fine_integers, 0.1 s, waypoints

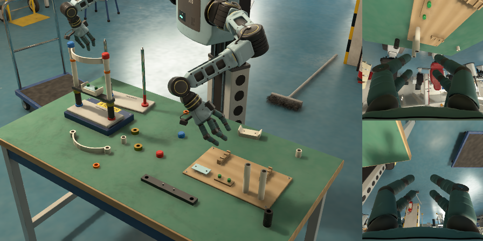R 433 -494 909, -37 -11 -92, 29 -96 -1, 29, tips 18 -23 131, 19 23 131, -19 23 131, -19 -22 131. L 328 604 956, -48 49 -73, -71 -71 0, 44, tips 19 30 131, 19 -30 131, -19 -30 131, -19 29 131. Base. Camera 1052 1641 1787, -41 -75 -52, -88 48 0
43331,-49390,90861,29979,4455,-6038,2945,1834,-2313,13132,1857,2252,13083,-1857,2267,13096,-1857,-2239,13070,32810,60389,95563,-24788,10253,9766,4383,1857,2999,13095,1857,-3004,13109,-1857,-2965,13102,-1857,2947,13074,0,0,0

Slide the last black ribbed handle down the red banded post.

43400,-49439,90812,29992,4370,-5956,2957,1833,-2309,13135,1857,2260,13078,-1857,2297,13103,-1857,-2175,13046,31908,67493,93763,-23327,12373,9180,4404,1856,3007,13050,1857,-3057,13103,-1857,-2986,13106,-1857,3022,13049,9,-69,-8
